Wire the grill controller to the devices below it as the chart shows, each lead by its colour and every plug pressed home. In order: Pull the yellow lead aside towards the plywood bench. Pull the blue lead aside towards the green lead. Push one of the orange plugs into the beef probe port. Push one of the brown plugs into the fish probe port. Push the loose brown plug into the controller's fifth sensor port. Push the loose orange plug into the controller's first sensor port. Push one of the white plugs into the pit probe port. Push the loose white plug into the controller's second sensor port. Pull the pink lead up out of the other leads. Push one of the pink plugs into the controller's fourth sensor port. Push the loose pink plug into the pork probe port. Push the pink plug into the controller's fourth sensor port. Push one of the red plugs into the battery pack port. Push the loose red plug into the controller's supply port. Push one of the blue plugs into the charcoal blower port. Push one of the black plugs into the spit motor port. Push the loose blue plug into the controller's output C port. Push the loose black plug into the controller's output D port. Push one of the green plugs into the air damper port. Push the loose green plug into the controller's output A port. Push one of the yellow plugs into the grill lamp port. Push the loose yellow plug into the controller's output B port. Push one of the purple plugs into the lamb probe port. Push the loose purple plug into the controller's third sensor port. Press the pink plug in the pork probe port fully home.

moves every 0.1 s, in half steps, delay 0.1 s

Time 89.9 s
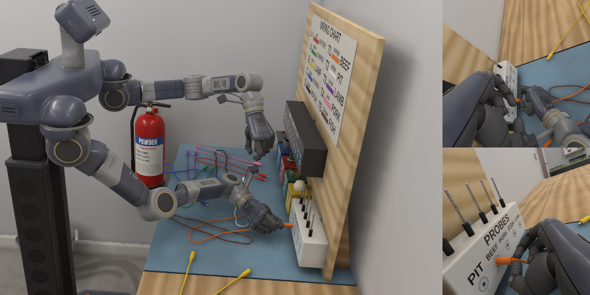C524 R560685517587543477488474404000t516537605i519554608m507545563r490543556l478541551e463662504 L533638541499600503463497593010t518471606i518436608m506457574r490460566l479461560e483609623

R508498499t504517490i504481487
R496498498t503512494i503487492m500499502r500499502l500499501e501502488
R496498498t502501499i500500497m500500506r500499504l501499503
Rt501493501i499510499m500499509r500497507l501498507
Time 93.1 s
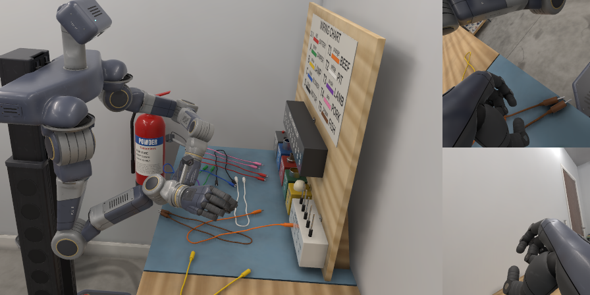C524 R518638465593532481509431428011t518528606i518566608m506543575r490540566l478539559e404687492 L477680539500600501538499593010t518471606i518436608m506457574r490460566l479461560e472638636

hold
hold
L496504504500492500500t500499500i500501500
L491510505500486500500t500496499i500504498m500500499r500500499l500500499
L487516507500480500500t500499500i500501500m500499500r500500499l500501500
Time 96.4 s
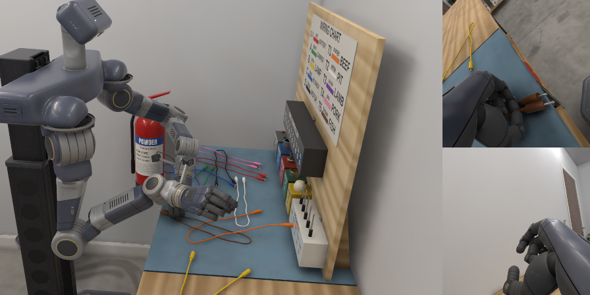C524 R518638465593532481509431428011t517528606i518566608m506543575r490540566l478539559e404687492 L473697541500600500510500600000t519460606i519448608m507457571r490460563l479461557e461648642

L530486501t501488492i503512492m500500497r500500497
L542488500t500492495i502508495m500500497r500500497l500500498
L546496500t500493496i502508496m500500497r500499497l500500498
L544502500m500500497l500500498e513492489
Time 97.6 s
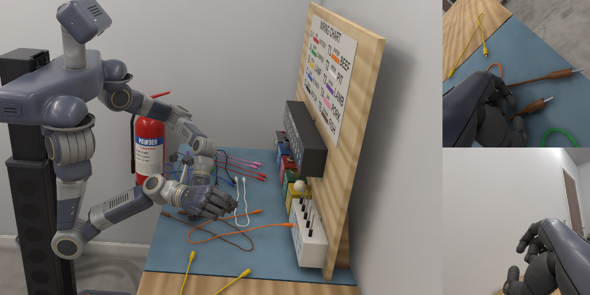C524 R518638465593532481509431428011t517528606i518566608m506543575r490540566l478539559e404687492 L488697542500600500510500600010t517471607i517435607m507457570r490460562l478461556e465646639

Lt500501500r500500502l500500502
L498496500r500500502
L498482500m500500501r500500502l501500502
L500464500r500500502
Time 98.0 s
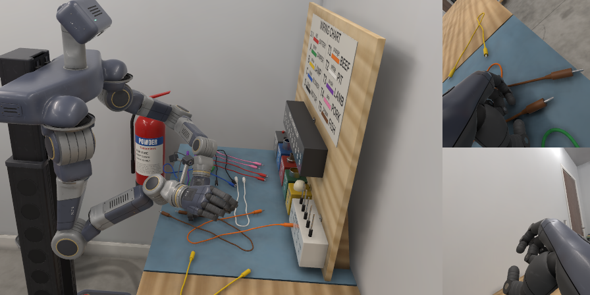C524 R518638465593532481509431428011t517528606i518566608m506543575r490540566l478539559e404687492 L488697542500600500510500600014t517474606i517432607m506457574r490460564l478461558e465646639

L504448502500496500500
L508438505500492500500t500497500i500503500e511468509
L511440509500490500500t500497499i500503499m500500499e509468511
L515452511500488500500t500498500i500502500m500499500e505476509
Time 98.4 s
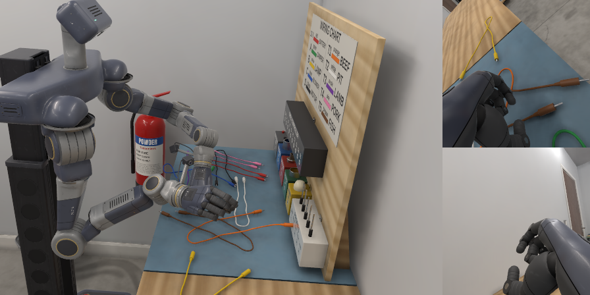C524 R518638465593532481509431428011t517528606i518566608m506543575r490540566l478539559e404686492 L489686542500600500506500600013t517473606i517433607m506457574r490460566l479461559e467641640

L509474507t500498499i500503499r500500499
Lt500500501i500501501m500500501r499500500
Lt500498499i500503499m500500499r500500499l500500499
Lt500501501i500500501m500500501r500500501l500501500
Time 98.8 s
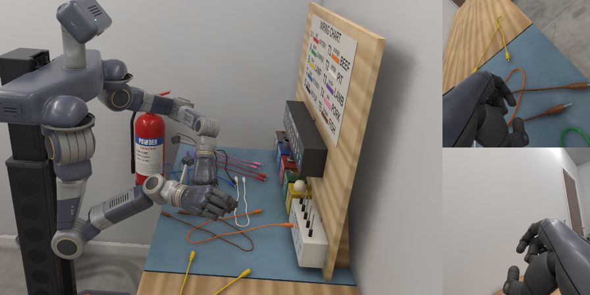C524 R518638465593532481509431428011t517528606i518566608m506543575r490540566l478539559e404686492 L491680544500600500501500600009t517470606i518436607m506457574r490460566l479461559e468638641

hold
Lt500501501m500500501l500500501
L490502501500496500500
L478508502500488500500
L468514503500482500500
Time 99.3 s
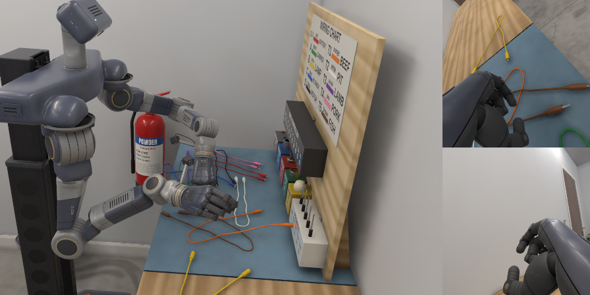C524 R518638465593532481509431428011t517528606i518566608m506543575r490540566l478539559e404686492 L490680544500600500499500600009t517471607i518436608m506457574r490460567l479461560e467638642

L461520504500476500500
L461526504500470498500
L466528503500466500500
L474532502500474500500e479522506
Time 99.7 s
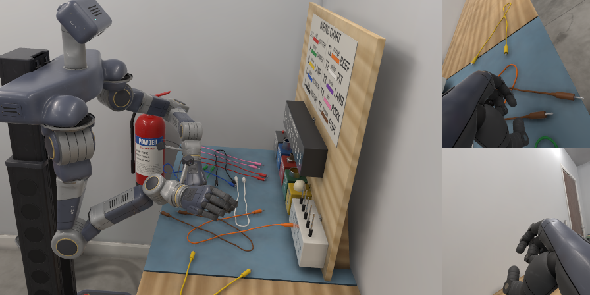C524 R518638465593532481509431428011t517528606i518566608m506543575r490540566l478539559e404686492 L483685545500600500479500598009t517471607i518436608m506457574r490460567l479461560e462642645

L480542502500488500500e482520504
L486544501500496500500
L492536499
L496526500
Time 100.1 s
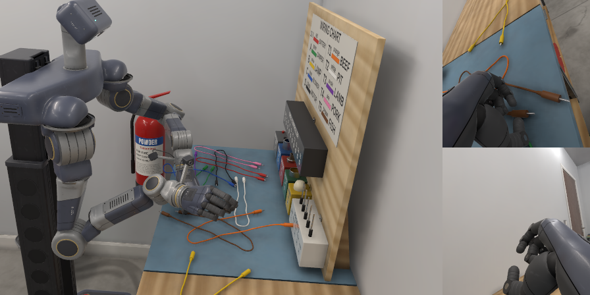C524 R518638465593532481509431428011t517528606i518566608m506543575r490540566l478539559e404687492 L479694545500600500470500595009t517471607i518436608m506457574r490460567l479461560e457647646

L500518502
L500510500
hold
Li500499500
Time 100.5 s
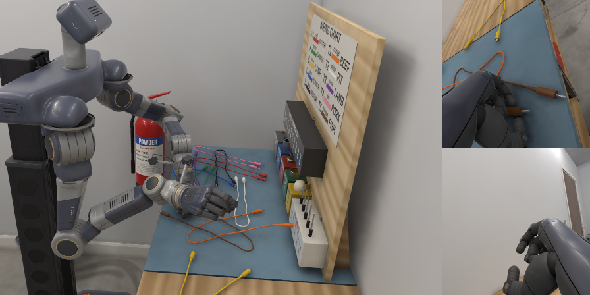C524 R518638465593532481509431428011t517528606i518566608m506543575r490540566l478539559e404687492 L479697545500600500470500595009t517471607i518436608m506457574r490460567l479461560e456649646

Lt500496500i500504500
Lt500495500
Li500505500
Li500505500
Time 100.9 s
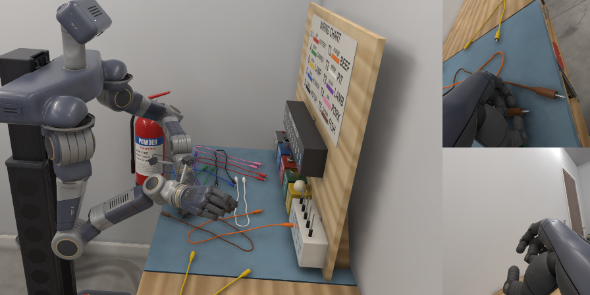C524 R518638465593532481509431428011t517528606i518566608m506543575r490540566l478539559e404687492 L479697545500600500470500595004t517467607i518439608m506457574r490460567l479461560e456649646

Lt500503500i500501500
L498500502t501497497i501505497m500500498r500500498l500500498
Lt501489494i502510494m500500497r500500497
Lt502485492i503514492m500500497r500500497l501500497
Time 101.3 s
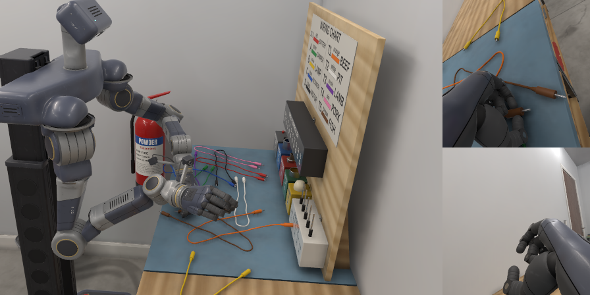C524 R518638465593532481509431428011t517528606i518566608m506543575r490540566l478539559e404687492 L479698545500600500470500595002t518466605i519442607m506457573r490460565l478461559e456649646

Li503512493m500500497r500500497
Lt502486493i503514492m500500497r500500497l501499497
Lm500500497r500500497
Li503515492m500500497r500500497l500500498
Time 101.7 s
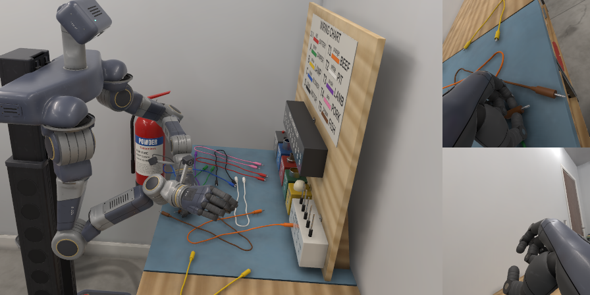C524 R518638465593532481509431428011t517528606i518566608m506543575r490540566l478539559e404687492 L479698545500600500470500595000t518464605i519443607m506457569r490460562l479460556e456649646

Lt501487493m500500497r500500497l500500498
hold
L498498500m500500497r500499498l500499498
L498486500
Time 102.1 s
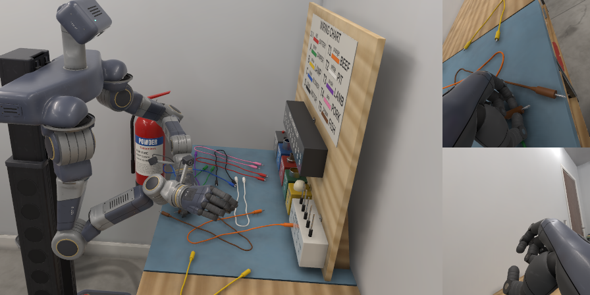C524 R518638465593532481509431428011t517528606i518566608m506543575r490540566l478539559e404687492 L479697545500600500470500595000t519464605i519443607m506457566r490460559l479460553e456649646

L500472498
L506464497504496500500i503515490m500499499r499499499l500499499
L510460497508490503500
L515458493512484505500
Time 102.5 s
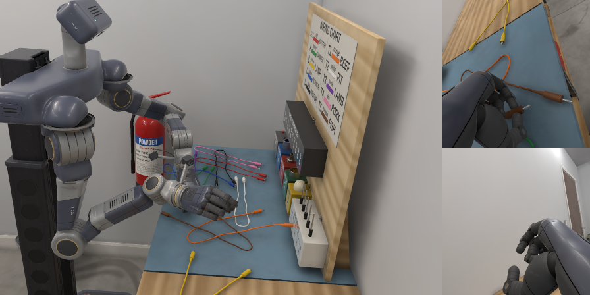C524 R518638465593532481509431428011t518528606i518566608m506543575r490540566l478539559e404687492 L480691545500600502468498595000t519464605i519443607m506456563r490459557l478459552e458647646

L519460492516476505500m500499499r500499499
L525460490517470508500
L529460491517468508500e554460457
L529464491515466507500e548460456
